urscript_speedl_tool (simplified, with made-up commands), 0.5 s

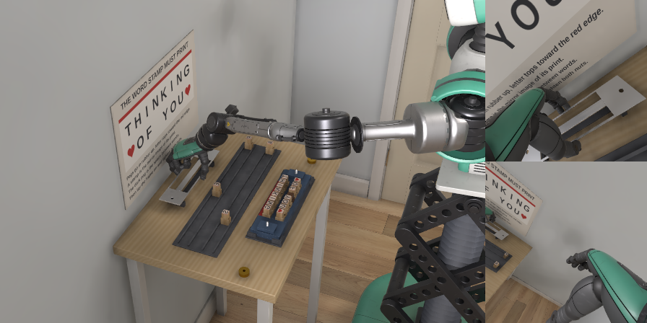R 243 661 1636, 0 100 0, -93 0 38, 96, tips 15 -12 123, 21 106 124, 4 106 125, -13 107 122, -28 104 102. L -140 1059 1355, -1 100 1, 93 1 -38, 56, tips 15 -11 125, 24 -83 126, 7 -83 125, -10 -41 58, -22 -41 52. Base. Camera 1939, 0 60 80, 100 0 0

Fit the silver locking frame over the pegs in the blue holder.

right: speedl(in_tool([0.000, 0.000, 0.000, 0.00, 0.00, 0.00]), a=5)
right: rq_move(0)
right: set_thumb([0.000, 0.000, 0.000])
right: set_index([0.000, 0.000, 0.000])
right: set_middle([0.000, 0.000, 0.000])
right: set_ring([0.000, 0.000, 0.000])
right: set_little([0.000, 0.000, 0.000])
left: speedl(in_tool([0.000, 0.159, -0.054, 0.00, 0.00, 0.00]), a=5)
left: rq_move(145)
left: set_thumb([0.000, 0.000, 0.000])
left: set_index([0.000, 0.000, 0.000])
left: set_middle([0.000, 0.000, 0.000])
left: set_ring([0.000, 0.000, 0.000])
left: set_little([0.000, 0.000, 0.000])
set_base([0.000, 0.000, 0.000])
